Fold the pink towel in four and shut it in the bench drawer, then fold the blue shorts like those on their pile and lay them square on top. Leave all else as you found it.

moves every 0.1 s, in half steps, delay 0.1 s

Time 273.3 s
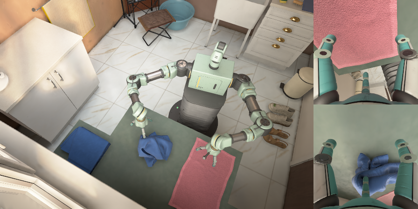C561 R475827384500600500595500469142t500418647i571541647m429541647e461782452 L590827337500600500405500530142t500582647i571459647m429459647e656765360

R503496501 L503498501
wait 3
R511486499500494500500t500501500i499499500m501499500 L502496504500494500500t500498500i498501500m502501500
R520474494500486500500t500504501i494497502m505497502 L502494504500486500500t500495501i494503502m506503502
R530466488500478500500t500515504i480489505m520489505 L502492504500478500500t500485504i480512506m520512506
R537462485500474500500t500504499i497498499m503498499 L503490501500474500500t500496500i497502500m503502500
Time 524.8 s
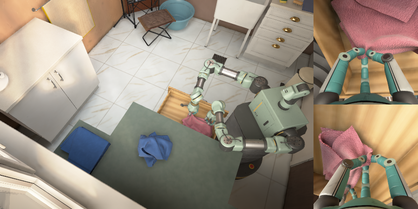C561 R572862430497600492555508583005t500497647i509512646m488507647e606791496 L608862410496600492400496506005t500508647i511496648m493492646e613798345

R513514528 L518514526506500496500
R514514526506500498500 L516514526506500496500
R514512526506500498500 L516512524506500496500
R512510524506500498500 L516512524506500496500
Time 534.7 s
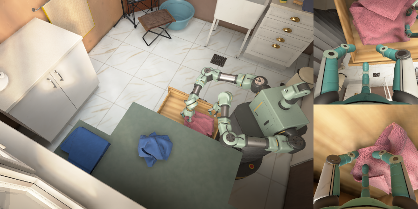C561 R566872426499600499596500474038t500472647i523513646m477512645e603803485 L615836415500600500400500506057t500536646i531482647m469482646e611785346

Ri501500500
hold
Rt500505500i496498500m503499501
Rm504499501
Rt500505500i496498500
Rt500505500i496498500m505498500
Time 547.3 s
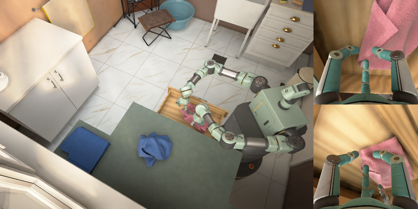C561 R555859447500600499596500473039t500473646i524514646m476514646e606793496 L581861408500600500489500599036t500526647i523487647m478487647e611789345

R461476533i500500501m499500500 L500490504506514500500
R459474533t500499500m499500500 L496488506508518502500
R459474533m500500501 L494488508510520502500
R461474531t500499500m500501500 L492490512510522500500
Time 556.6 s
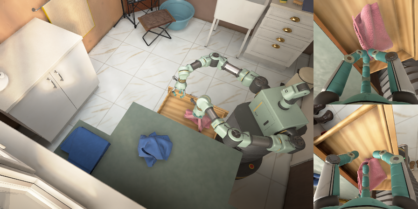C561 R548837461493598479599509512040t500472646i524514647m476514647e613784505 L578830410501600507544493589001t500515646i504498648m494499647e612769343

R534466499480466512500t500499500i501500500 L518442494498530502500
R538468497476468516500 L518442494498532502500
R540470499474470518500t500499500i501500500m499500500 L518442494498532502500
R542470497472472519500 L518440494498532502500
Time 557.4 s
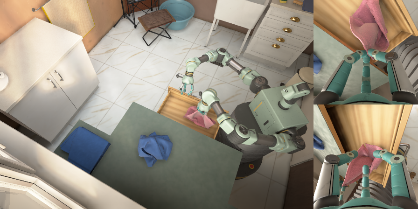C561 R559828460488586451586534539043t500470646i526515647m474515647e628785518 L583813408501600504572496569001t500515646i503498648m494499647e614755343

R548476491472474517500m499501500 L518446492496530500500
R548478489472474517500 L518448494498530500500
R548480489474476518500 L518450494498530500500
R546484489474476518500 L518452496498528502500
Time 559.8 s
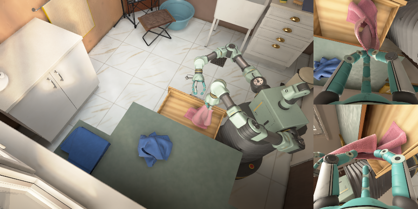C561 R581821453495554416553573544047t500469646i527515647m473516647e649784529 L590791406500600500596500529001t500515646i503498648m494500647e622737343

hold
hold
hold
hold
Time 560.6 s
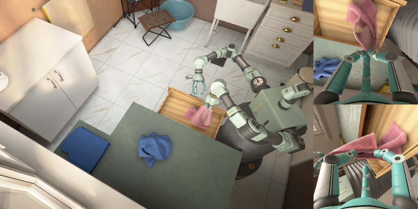C561 R581821453495554416553573544047t500469646i527515647m473516647e649784529 L590791406500600500596500529001t500515646i503498648m494500647e622737343

hold
hold
hold
hold
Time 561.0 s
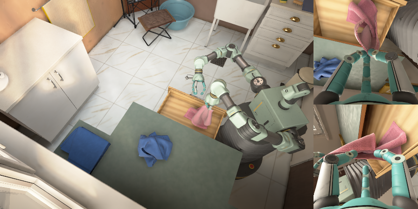C561 R581821453495554416553573544047t500469646i527515647m473516647e649784529 L590791406500600500596500529001t500515646i503498648m494500647e622737343

hold
hold
hold
R510498494502500506500t500499500i501501500
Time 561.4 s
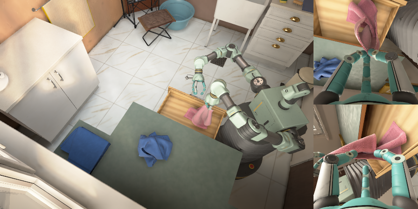C561 R581821453495554416553573544047t500469646i527515647m473516647e649784529 L590791406500600500596500529001t500515646i503498648m494500647e622737343

R516498492504498510500m499501500
R522498488506498516500t500499500
R524500486508496520500t500499500i501501500m499501500
R526502484510498522500t500499500
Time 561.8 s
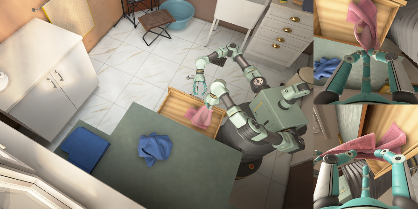C561 R583821452493555417548575546049t500468646i528516647m472516647e651783530 L590791406500600500596500529001t500515646i503498648m494500647e622737343

R528504483510498524500t500498500i501501500m499501500
R530506481510498526500
R530508479511496528500t500498500i501501500m498501500
R530510477511496528500
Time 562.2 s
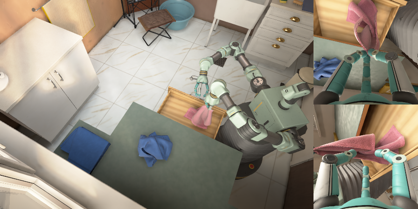C561 R587823450485559420536578551052t500466646i529517647m471517647e657780532 L590791406500600500596500529001t500515646i503498648m494500647e622737343

R530514477511496530500t500498500i502501500
R530518477511496532500t500499500
R530520477513496532500t500498500i502501500m498501500
R528520475513496532500t500499500
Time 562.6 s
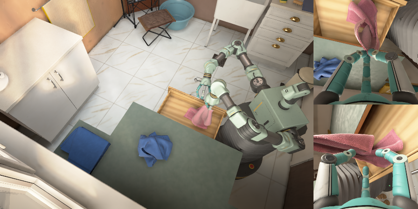C561 R592826446477561424521579557056t500464646i531518647m469518647e661778532 L590791406500600500596500529001t500515646i503498648m494500647e622738343

R527522472513496532500t500498500i502501500
R527524472513496534500t500499500
R527526470513496532500t500498500m498501500
R523532464513496530500t500499500
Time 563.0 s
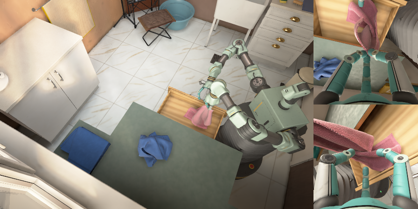C561 R595830442467561428505577564059t500462646i533519647m468519647e663777533 L590791406500600500596500529001t500515646i503498648m494500647e622738343

R519536456516496526500t500499500i501501500
R513542450516494522500t500499500
R507544446514496520500
R497542450512496518500i501500500
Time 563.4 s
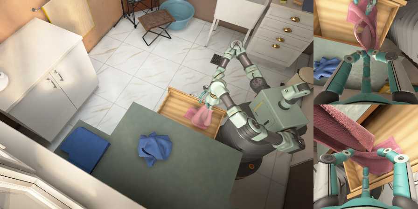C561 R597836436462562432495572569062t500461646i533520647m466519647e659779532 L590791406500600500596500529001t500515646i503498648m494500647e622738344

R491538452510498516500t500501500
R485534458i500499500
R481530462i499499499m502499499
R477526468i499499500m501500500e454536477
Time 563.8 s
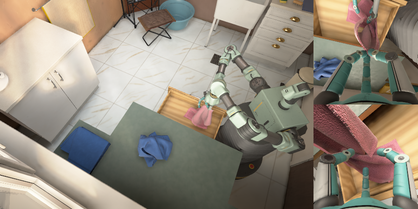C561 R595843428458562434488568572061t500462646i534519647m467519647e649790529 L590791406500600500596500529001t500515646i503498648m494500647e622738344

R477524470m501499500 Le494508502
R474520474t500501500
R476518476
R484510484
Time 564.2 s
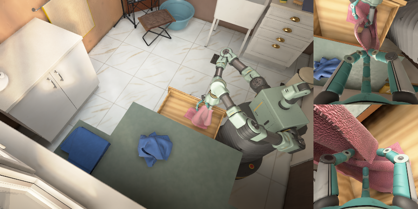C561 R590847424457562434488568572059t500462646i533519647m468518647e643794525 L590791406500600500596500529001t500515646i503498648m494500647e621738343

hold
hold
hold
R502498498
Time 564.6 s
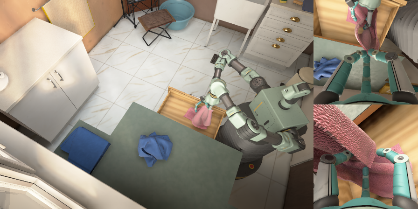C561 R589848423457562434488568572059t500463646i533519647m468518647e641796524 L590791406500600500596500529001t500515646i503498648m494500647e621738343

hold
hold
hold
hold
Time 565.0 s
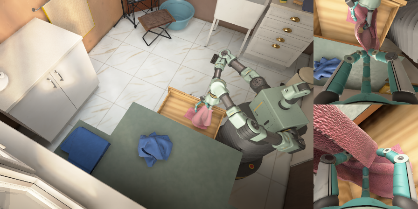C561 R589848423457562434488568572059t500463646i533519647m468518647e641796524 L590791406500600500596500529001t500515646i503498648m494500647e621738343

hold
hold
hold
hold
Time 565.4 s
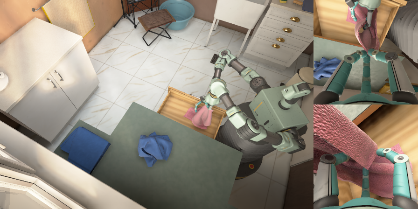C561 R589848423457562434488568572059t500463646i533519647m468518647e641796524 L590791406500600500596500529001t500515646i503498648m494500647e621738343

Rt500503500i497498500m503498500
Rt500505500i495497500m505497500
hold
Rt500505500i495498500m505498500
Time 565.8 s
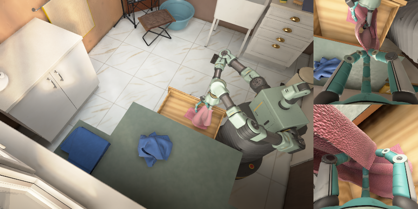C561 R589848423457562434488568572052t500466646i530517647m471517647e641796524 L590791406500600500596500529001t500515646i503498648m494500647e621738343

Rt500505500i495498500m505498500
Rt500505500i495497500m505497500
Rt500505500i495497500m505497500
Rt500505500i495497500m505497500
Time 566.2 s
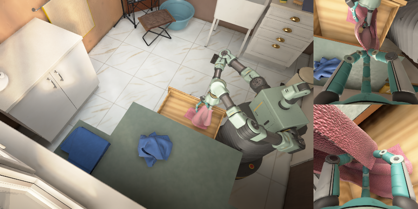C561 R589848423457562434488568572040t500472646i524514647m476514647e641796524 L590791406500600500596500529001t500515646i503498648m494500647e621738343

Rt500505500i495497500m505497500
Rt500505500i495497500m505497500
Rt500505500i495497500m505497500
Rt500505500i495497500m505497500
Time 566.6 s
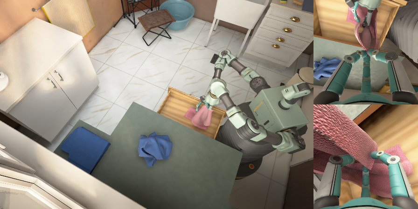C561 R589848423457562434488568572025t500479646i518510647m483510647e641796524 L590791406500600500596500529001t500515646i503498648m494500647e621738343

Rt500505500i495497500m505497500
Rt500505500i495497499m505497499
Rt500505500i495497499m505497499
Rt500505500i495497500m505497500
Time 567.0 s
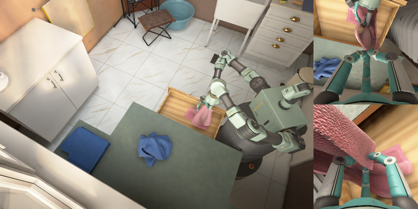C561 R589848423457562434488568572014t500484646i513508647m488507647e641796524 L590791406500600500596500529001t500515646i503498648m494500647e621738343

Rt500505500
Rt500505500i496498500m504498500
Rt500505500i495497500m505497500
Rt500505500i494497500m505497500
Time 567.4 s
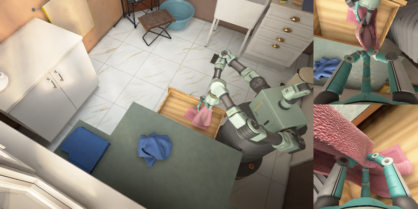C561 R589848423457562434488568572005t500490647i510506647m491505647e641796524 L590791406500600500596500529001t500515646i503498648m494500647e621738343

Rt500506499i494496499m506497499
Rt500508499i497498498m508496498
Rt500508496i490494494m510495494
Rt500519489i475485483m524486483
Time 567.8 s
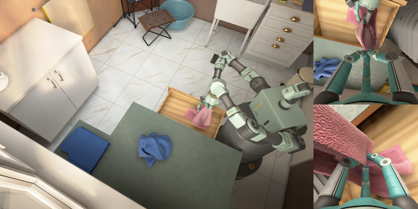C561 R589848423457562434488568572003t500492649i510506649m493505649e641796524 L590791406500600500596500529001t500515646i503498648m494500647e621738343

Rt500529480i463478468m535479468
Rt500532476i460476462m539478462
Rt500532477
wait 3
R502496498 L504496498
R502488498e498492500 L504488498e500494504
R502478498e498480500 L504478498e500482504
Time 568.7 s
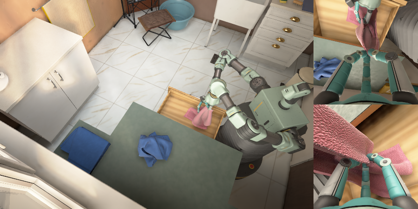C561 R589848423457562434488568572001t500492648i509505648m493504648e641796524 L590791406500600500596500529001t500515646i503498648m494500647e621738343

R504466498e498466500 L502464498e500470504
R504454498e498456500 L502454498e500458504
R502442498e498448500 L502442498e500450504
R502430498e500442500 L504432498e502440506
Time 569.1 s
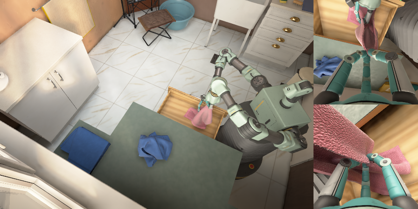C561 R589843423457562434488568572001t500492648i509505648m493504648e641791524 L590786406500600500596500529001t500515646i503498648m494500647e621734343

R502430498e500440500 L504430498e502440506
R504436498e500442500 L504436498e500442504
R504438498e498442500 L504438498e500444504
R502442498e498444500 L502442498e498446504
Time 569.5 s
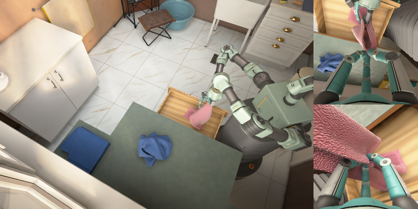C561 R589832423457562434488568572001t500492648i509505648m493504648e641782525 L590775406500600500596500529001t500515646i503498648m494500647e621724344

R502438498e498440500 L502438498e500444504
R502442498e498442500 L502442498e498446504
R502440498e498442500 L504440498e498444504
R504440498e498442500 L504440498e498444504
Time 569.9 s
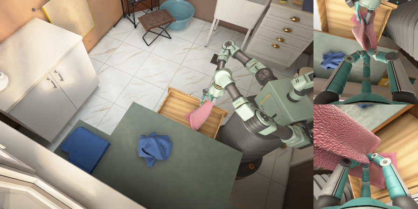C561 R589822423457562434488568572001t500492648i509505648m493504648e641770525 L590765406500600500596500529001t500515646i503498648m494500647e621712344

R502438498e498442500 L504438498e500442504
R504438498e498442500 L504438498e500444504
R502438498e498442500 L504438496e500444504
R504440498e498444500 L502438496e500446504
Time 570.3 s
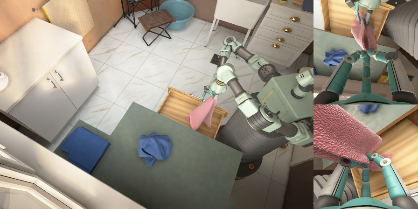C561 R589812423457562434488568572001t500492648i509505648m493504648e641761525 L590755406500600500596500529001t500515646i503498648m494500647e622703344

R502444498e498446500 L502442498e498448504
R504442498e498444498 L502442498e498446504
R502440498e498442498 L504440498e498444504
R502438498e498440500 L504438498e498442504
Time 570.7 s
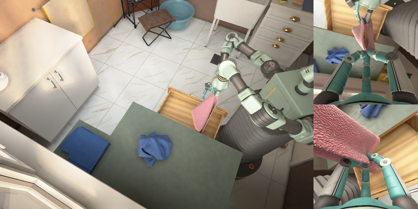C561 R589803423457562434488568572001t500492648i509505648m493504648e641751525 L590746406500600500596500529001t500515646i503498648m494500647e621694343

R504436498e498440500 L504436498e500442504
R504440498e498442500 L504440498e498444504
R504448498e498446498 L504448498e496450504
R502460498e498454498 L504460498e494458502
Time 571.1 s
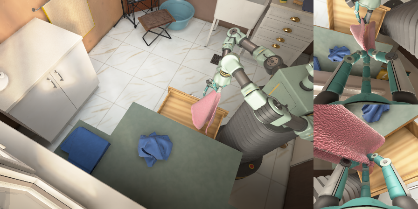C561 R589794423457562434488568572001t500492648i509505648m493504648e641742525 L590737406500600500596500529001t500515646i503498648m494500647e621684343

R502472498 L504472498
hold
hold
hold
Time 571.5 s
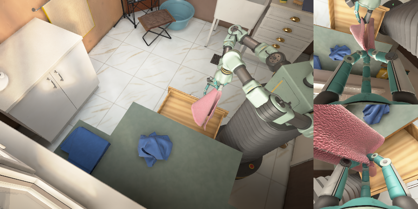C561 R589791423457562434488568572001t500492648i509505648m493504648e641738524 L590734406500600500596500529001t500515646i503498648m494500647e621681343

hold
hold
hold
hold
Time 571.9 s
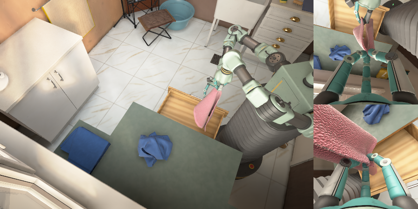C561 R589791423457562434488568572001t500492648i509505648m493504648e641738524 L590734406500600500596500529001t500515646i503498648m494500647e621681343

hold
hold
hold
hold
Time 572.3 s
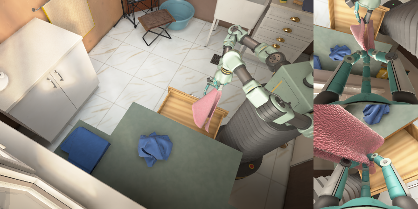C561 R589791423457562434488568572001t500492648i509505648m493504648e641738524 L590734406500600500596500529001t500515646i503498648m494500647e621681343

hold
hold
hold
hold
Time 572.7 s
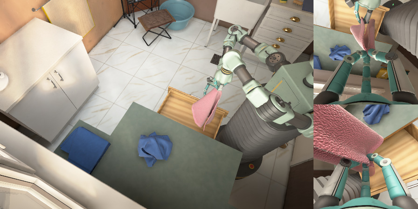C561 R589791423457562434488568572001t500492648i509505648m493504648e641738524 L590734406500600500596500529001t500515646i503498648m494500647e621681343

hold
hold
hold
hold
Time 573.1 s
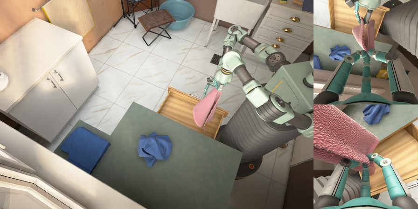C561 R589791423457562434488568572001t500492648i509505648m493504648e641738524 L590734406500600500596500529001t500515646i503498648m494500647e621681343

hold
hold
hold
hold
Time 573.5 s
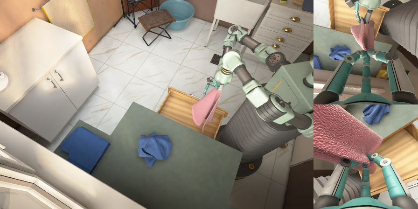C561 R589791423457562434488568572001t500492648i509505648m493504648e641738524 L590734406500600500596500529001t500515646i503498648m494500647e621681343

hold
hold
hold
hold
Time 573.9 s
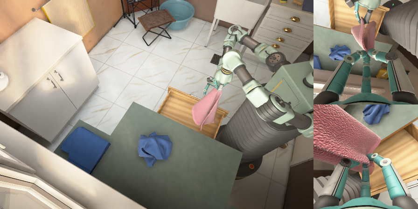C561 R589791423457562434488568572001t500492648i509505648m493504648e641738524 L590734406500600500596500529001t500515646i503498648m494500647e621681343

hold
hold
hold
hold
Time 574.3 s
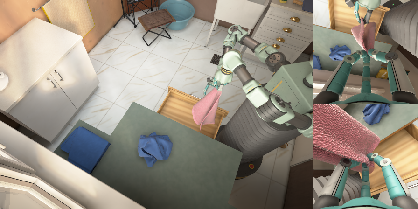C561 R589791423457562434488568572001t500492648i509505648m493504648e641738524 L590734406500600500596500529001t500515646i503498648m494500647e621681343

hold
hold
hold
hold
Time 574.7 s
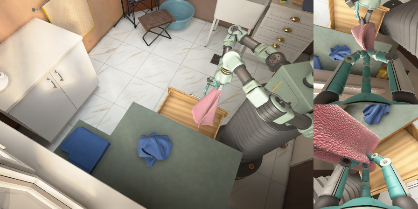C561 R589791423457562434488568572001t500492648i509505648m493504648e641738524 L590734406500600500596500529001t500515646i503498648m494500647e621681343

hold
hold
hold
hold
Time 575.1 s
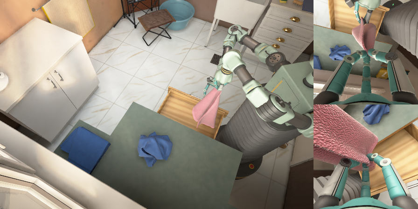C561 R589791423457562434488568572001t500492648i509505648m493504648e641738524 L590734406500600500596500529001t500515646i503498648m494500647e621681343

hold
hold
hold
hold
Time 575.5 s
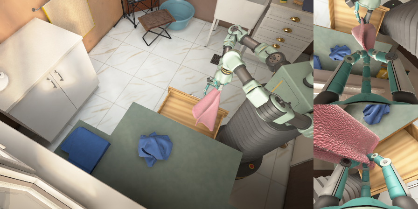C561 R589791423457562434488568572001t500492648i509505648m493504648e641738524 L590734406500600500596500529001t500515646i503498648m494500647e621681343

hold
hold
hold
hold
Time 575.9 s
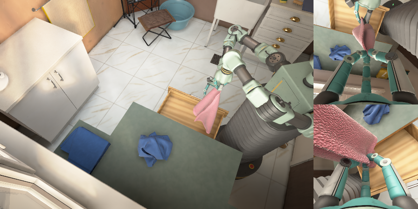C561 R589791423457562434488568572001t500492648i509505648m493504648e641738524 L590734406500600500596500529001t500515646i503498648m494500647e621681343

R496486502504500500500 L500494490
R490474508510498498500 L496492484500500502500
R484460514514498496500 L492488476
R482454516518496494500 L491486472502500502500
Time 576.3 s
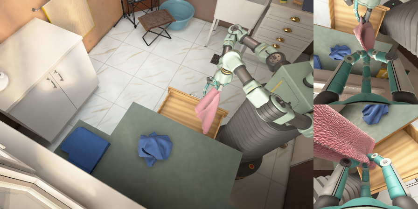C561 R588789424458564436488566574001t500492648i509505648m493504648e641737524 L589733405500600500596500529001t500515646i503498648m494500647e621680342

R482448516520496494500 L489484470502500502500
R480444516522496494500 L489482468502500502500
R482438516522496494500 L487482466502500504500
R482434514524496494500 L487482464
